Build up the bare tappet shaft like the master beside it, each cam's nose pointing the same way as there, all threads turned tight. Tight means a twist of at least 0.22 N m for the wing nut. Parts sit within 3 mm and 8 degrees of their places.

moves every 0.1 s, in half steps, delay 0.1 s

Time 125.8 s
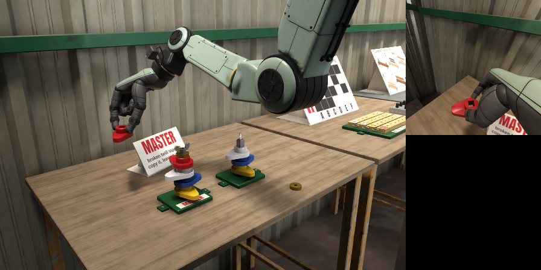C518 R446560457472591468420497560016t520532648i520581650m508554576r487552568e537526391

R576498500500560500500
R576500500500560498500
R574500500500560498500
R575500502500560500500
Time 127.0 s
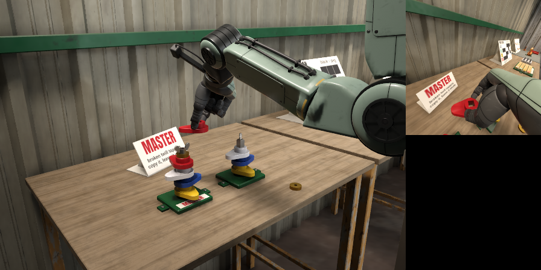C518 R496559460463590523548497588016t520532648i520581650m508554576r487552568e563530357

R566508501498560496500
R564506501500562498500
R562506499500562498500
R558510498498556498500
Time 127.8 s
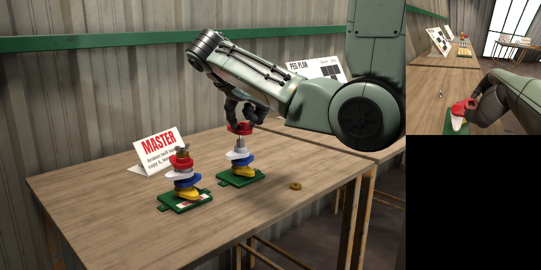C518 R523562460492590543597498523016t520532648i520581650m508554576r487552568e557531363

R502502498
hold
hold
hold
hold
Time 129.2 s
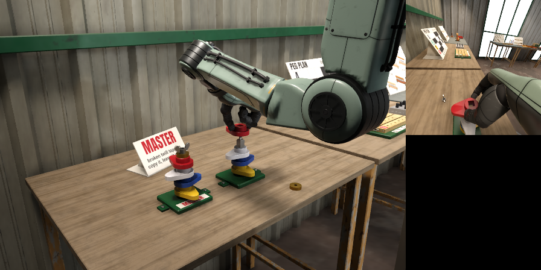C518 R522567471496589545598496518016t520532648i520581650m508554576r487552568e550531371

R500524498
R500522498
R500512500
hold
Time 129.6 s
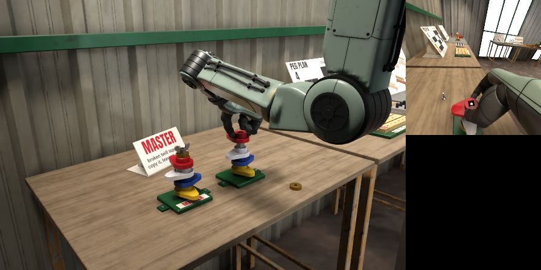C518 R522571470496589545598496517016t520532648i520582650m508554576r487552568e550531371

hold
hold
hold
R500508500
R500518500
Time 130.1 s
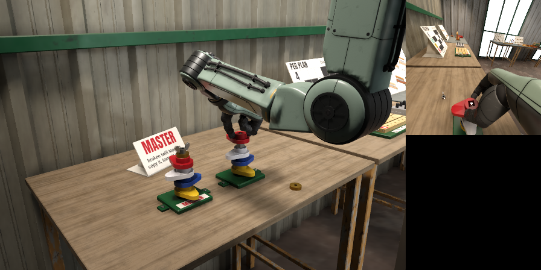C518 R522572471496589545598496517016t520532648i520582650m508554576r487552568e550531371

R500520500
R500516500
hold
hold
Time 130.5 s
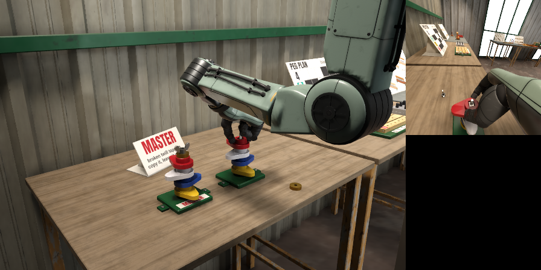C518 R522576471496589545598496518016t520532648i520581650m508554576r487552568e551531370

hold
R498500500t501514497i503483496
Rt500502501i501498501m500499502r500499500
Rt499482503i499521502m500499506r500498503
Rt499464501i499533500m500501508r500497507
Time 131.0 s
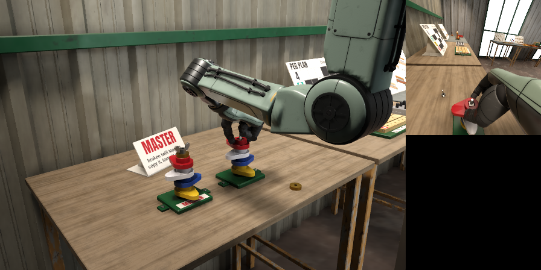C518 R522575470496589545598496518017t520532649i521583651m508553577r487551568e551531370

Rt499461498i499535497m500501509r500498510
Rt501475497m500500507r500498508
Rt501486497i500511497m500499505r500500505
Rm500499503r500500502
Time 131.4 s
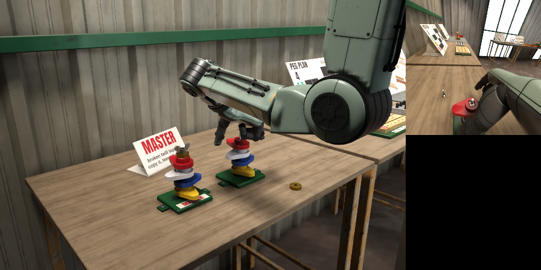C518 R521576471496589545598496518077t519491649i519621649m508554588r487548578e551531370

hold
Rt500499500
hold
hold
R503492488496502500500t500501500i500496501
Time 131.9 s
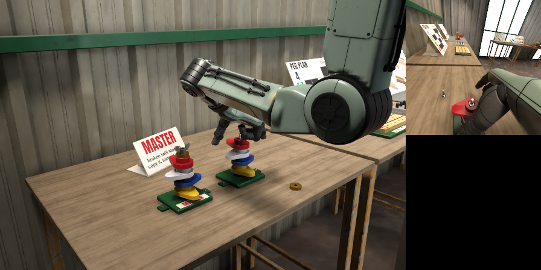C518 R522576471496589545598496518083t519486647i519624648m508553590r487548580e551531370

R507488475492506499500t500504501i500490502
R524502465486510498500t500508501i500487501
R548524458478514498500t500510501i500488501
R565542454472516499500t500510501i500489500
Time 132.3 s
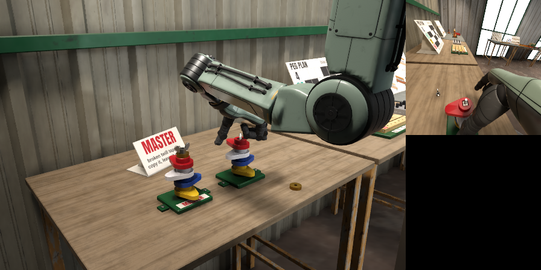C518 R524575465498592539599496514074t520490648i519614650m508553590r487548580e551531369

R577552453470518499500i500490498
R581560453470518499500t500505499i500490492
R579562453472518501500t499504498i501490486
R572558456474516501500t499507499i502491483
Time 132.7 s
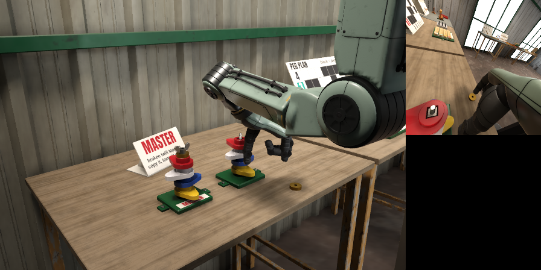C518 R541587454502598518600498501055t520502650i519599647m508553590r487548580e555531366

R564554459478512500500t500508499i502495491
R546540465486508500500t501508495i501497495
R529526473492506499500t501510488i500497499
R515512486t502511482
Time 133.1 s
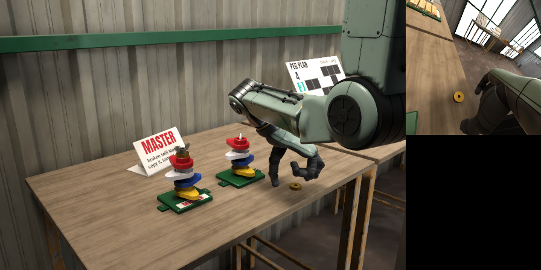C518 R555598444501600502600499492041t520511647i522590631m508553590r487548580e556531363

R504504496498500500500t502511486i500498500
R500500500t499501501i500497499m500500499
Rt499497502i500500499
Rt500501497i500501500
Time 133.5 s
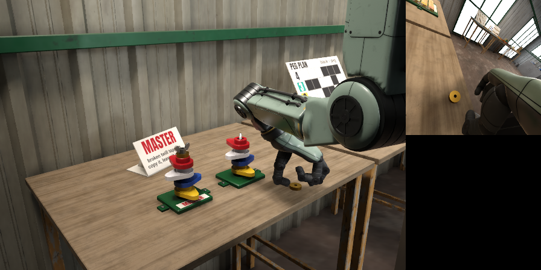C518 R557600442501600500600499491027t522523632i522586630m508553590r487548580e556531362

hold
Rt501502498i500499500m500500501
Rt500502500i501495499m500500499r500500499
Rt501501499i500501500m500500501r500500501
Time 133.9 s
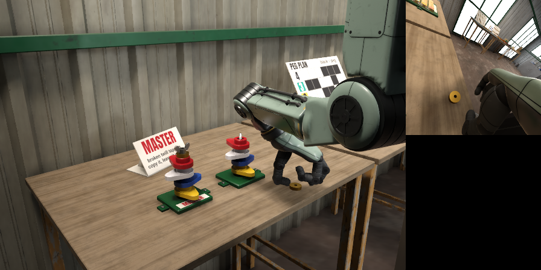C518 R557600442501600500600499491025t522524630i522585630m508553589r487548579e556531362

Ri500502500
R500500502m500500501r500500501
R502506516
R504514532
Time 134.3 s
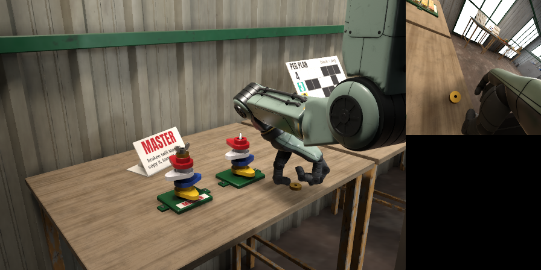C518 R557600443501600500600499491025t522525629i522587630m508553590r487548580e556531362

R505524542
R505530546t500502500i500499501
R504528534i500499500r500500499
R502524520t500505499i500496499m500500498r500500498
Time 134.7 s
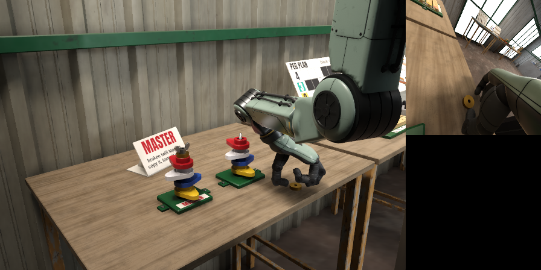C518 R558606452501600499600499491024t523526629i522587630m508553590r487548580e553531370

Rt499500500i500499500m500500499r500500499
R500502500t500503499i501496499m500500499r500500499
Rt501506498i501493498m500500496r500500497
Rt501510497i501491497r500500496
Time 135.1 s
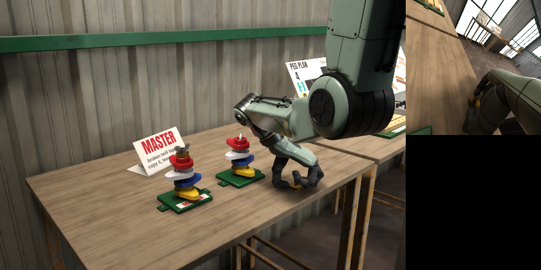C518 R558608453501600500600499491019t522529628i523583629m508553588r487548578e552530373

Rt501509498i501492498m500500496
Rt500507499m500500496r500500497
R500500500i501493499m500500496r500500497
Rt500508498i501492498m500500496r500500497
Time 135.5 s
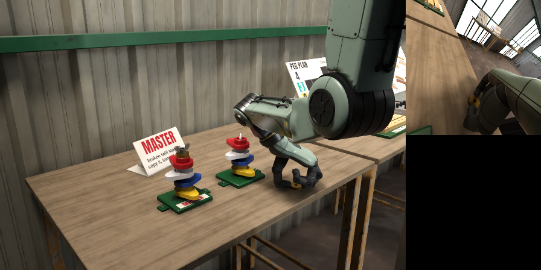C518 R558608453501600500600499491012t523534628i523579629m508553582r487548574e552531373

Ri501491497m500500496r500501497
R498498500t500509497i502490497r500501497
R492480505500496500500m500501497r500501497
R485456510500490500500
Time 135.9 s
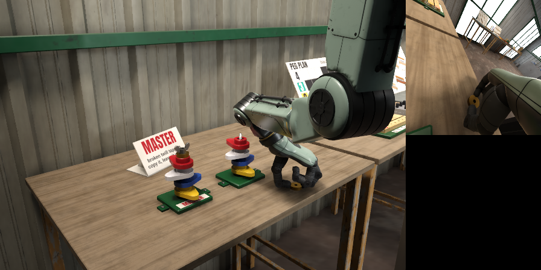C518 R558607454501600500600499491012t523535628i523579630m508553578r487549570e552531373

R470432515500476500500m500501498r500501498
R452416521500462500500
R436410525500450500500r500502499
R428410526500444500500
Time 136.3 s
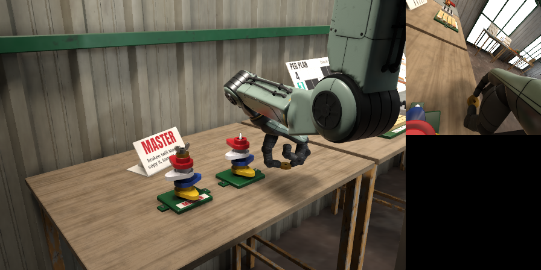C518 R549591458502600500599498514012t523535628i524579630m508554576r487551568e553531371

R426416524500442500500
R430426520500444500500
R443446510500456500500
R460466502500472502500
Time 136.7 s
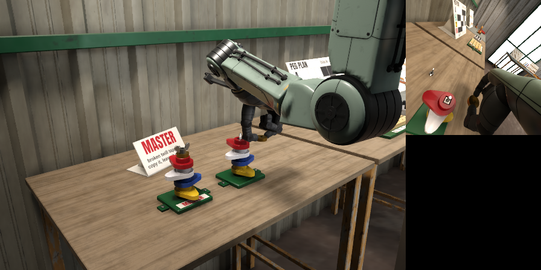C518 R534574462502600501585498553012t523535628i524579630m508554576r487552567e553531369

R480484498500486502500
hold
R500500500
hold
hold
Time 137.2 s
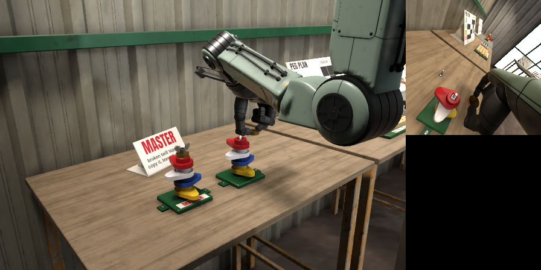C518 R530571462502600501579498561012t523535628i524579630m508554576r487552567e553531368

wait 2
R491500513
R481500524500500498500
R472498533500500496500
R470500536500500496500
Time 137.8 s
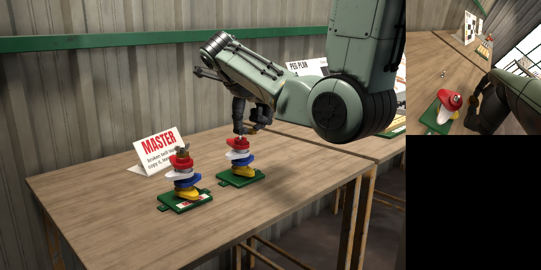C518 R528571465502600501579498561012t523535628i524579630m508554576r487552567e551531371

R475508529i501489495
R486512518
R495508507
R498502502
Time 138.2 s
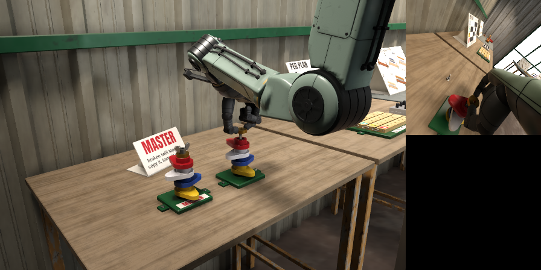C518 R523572471504600500579496561012t523535628i523579630m508554576r487552567e546530378

R500500500
hold
hold
R500504500
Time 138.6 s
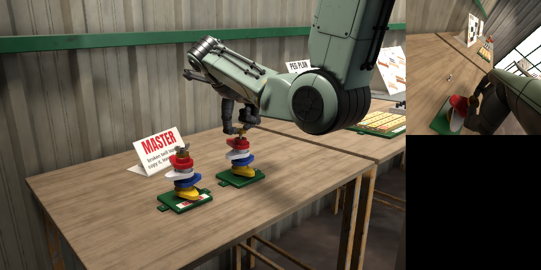C518 R522573471504600501579496561012t523535628i523579630m508554576r487552567e546530378

R500508500
R500510500
R500510500
R500510500
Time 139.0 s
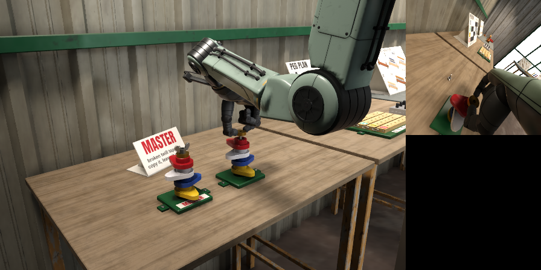C518 R522574471504600501579496561012t523535628i523579630m508554576r487552567e546530378

R500510500
R500510500
R500510500
hold
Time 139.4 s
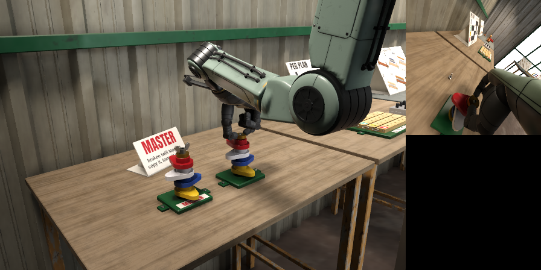C518 R522577471504600501579496561012t523535628i523579630m508554576r487552567e546530378

hold
R500504500t500506498i502492496
R500504500502500500500t500502500i501497499
Rt500499500i500501500
R500502500502500502500
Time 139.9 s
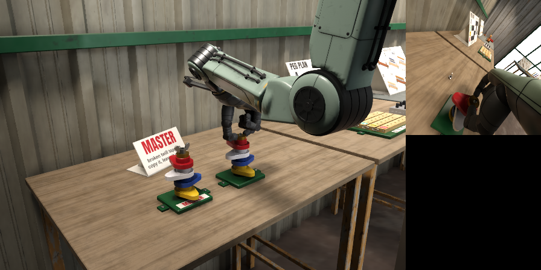C518 R522577471504600502579496561013t523534628i524579630m508554576r487552567e547530377

Rt500499500
R500500500502500502500t500499500i500501500
R500496500502500502500t500497501i499503500
R500490500502498502500t500496500i499503500
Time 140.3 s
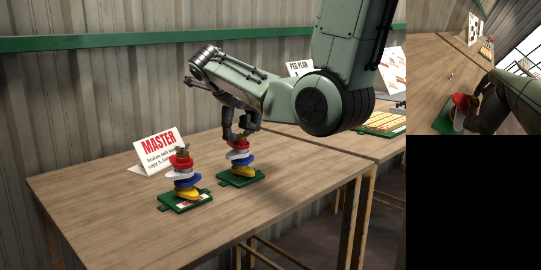C518 R522577471503600503579496561015t523533628i523580630m508554576r487552567e547530377

R496476504502494502500t500498500m500500501r500499501
R493464511500486500500m500499506r500498506
R495468525500472500500m500498509r500497508
R500480540500460500500t499500500m500499512r500498510
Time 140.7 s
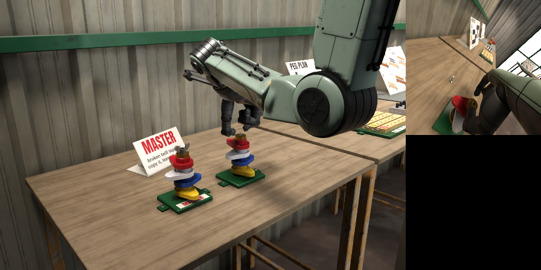C518 R521572472502600504576496565019t523530628i523583630m508554578r487551569e547530376

R506492552500448500500t499502500i500498500m500500507r500499506
R510502557500440500500t499501500i500499500m500500504r500500504
R512512557500440500500
R514516557500442500500m500500501
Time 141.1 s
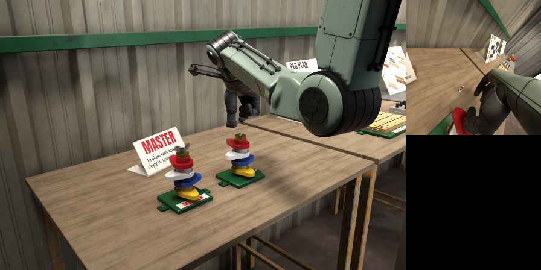C518 R522570483500600503546497589017t522531628i523582630m508553589r487548579e549530377

R514520553502446500500
R514522551502448502500
R516524551500448502500
R515524549502450500500
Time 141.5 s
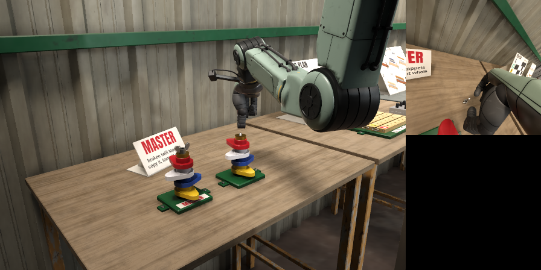C518 R525574495499600502505498600017t522531628i523582630m508552589r487549580e551530381

R515526549502450500500
R517528546500450500500
R517530546500450502500
R515532545500452502500
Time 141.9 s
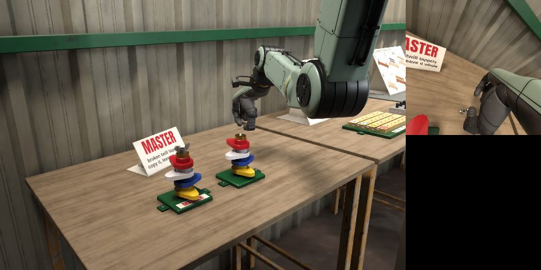C518 R528580506499600501466499594017t522531628i523582630m508552589r487549580e552527393

R517530542502456500500
R516530538502456500500
R514530533500460500500
R513528527500468500500
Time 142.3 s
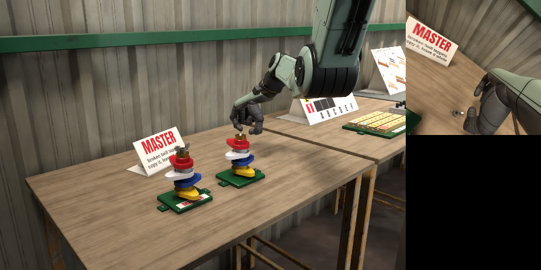C518 R532587515499600501435498576017t522531628i523582630m508552589r487549580e555521409

R513526523500472500500
R512526521500474500500
R513528513500476500500
R515532504502480500500
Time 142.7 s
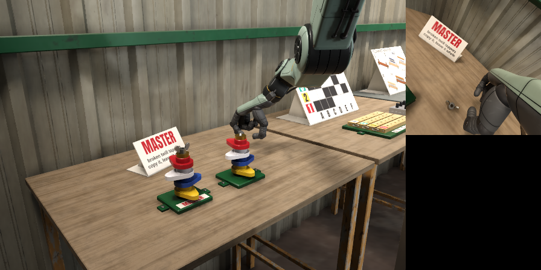C518 R534594521499600501419499558017t522531628i523582630m508552589r487549580e558512425

R510522501502488500500
hold
hold
hold
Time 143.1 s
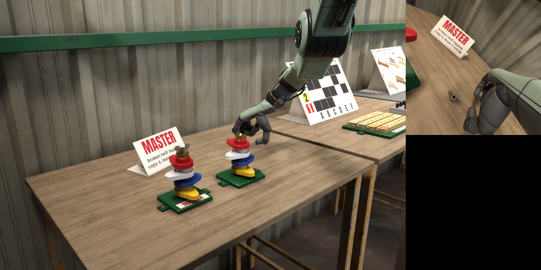C518 R537598521498600501413498550017t522531628i523582630m508552589r487549580e560506432

hold
hold
hold
R492508485
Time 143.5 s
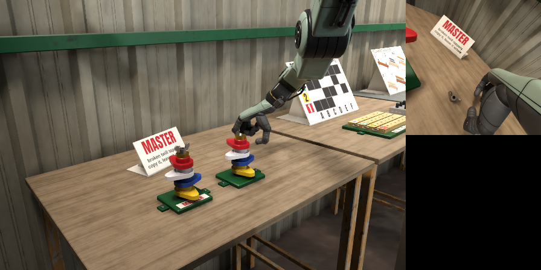C518 R537598521499600501413498550017t522531628i523582630m508552589r487549580e560506432

R485516470
R479528460500502500500
R479536460t500501500i500498500
R484536468i500499500
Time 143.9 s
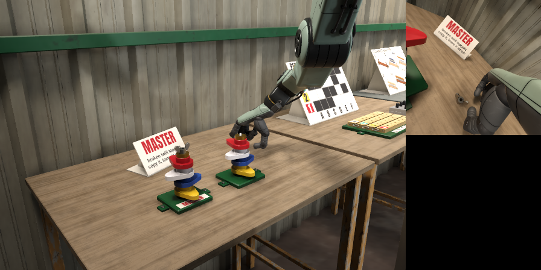C518 R534602516499600501414498551017t522531628i523582630m508552589r487549580e559511426

R490528483t501504499i501497499m500500498r500500498
R495518492t501500500i500499500m500500501r500499500
Rt500502500i500497500m500500499r500500499
Rt500504499i500495499m500500497r500501497
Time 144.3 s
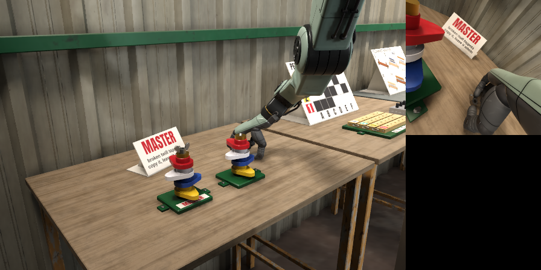C518 R531608511499600501414498551013t522533628i523580630m508552589r487548579e557513423

Rt500507498i501493498r500500496
Rt501506498i501494498m500500496r500500496
Rt501505499i501496499m500500496r500500497
Rt500495502i500502502m500500505r500500505
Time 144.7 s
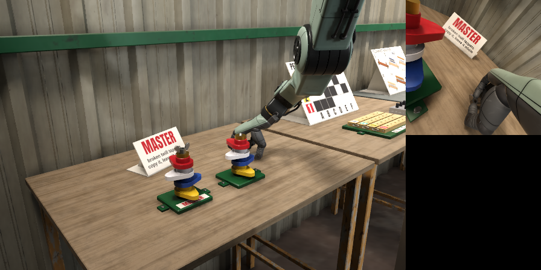C518 R531608511499600501414498551005t523539627i524573628m508552585r487548575e557513423

Rt500497501i500500501m500500504r500500504
Rt499501499i500497499m500501500r500501500
Rt500506498i501494498m500500496r500500496
Rt500506498i501494498m500500496r500500497
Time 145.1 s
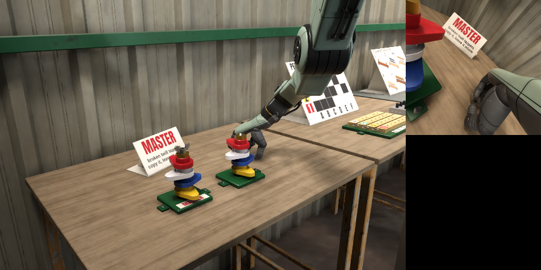C518 R531608511499600501414498551006t523537627i524573629m508553587r487549577e557513423

Rm500500496r500500497
Rt500505499i500495498m500500496r500500497
Ri501494498m500500496r500501497
R502498498t501505499m500500496r500501497
